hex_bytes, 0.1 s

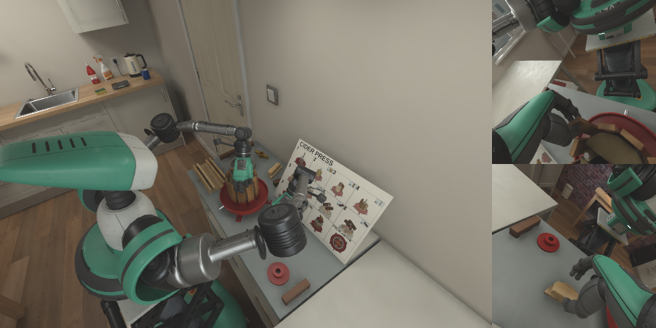R 66 756 516, 0 100 -1, -84 0 -54, 44, tips 15 18 124, 24 76 125, 6 76 125, -10 40 66, -21 38 59. L -98 650 634, -5 99 12, 12 -11 99, 6, tips 14 -36 124, 23 -57 125, 5 -57 125, -10 -43 56, -22 -42 51. Base. Camera 831, -7 64 76, 99 11 0

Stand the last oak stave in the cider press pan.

8008008008008008008B980080080080080080080080080080080080080080080080F82080A8387F7801FFF800800800800800800800800800800800800800800800800800800
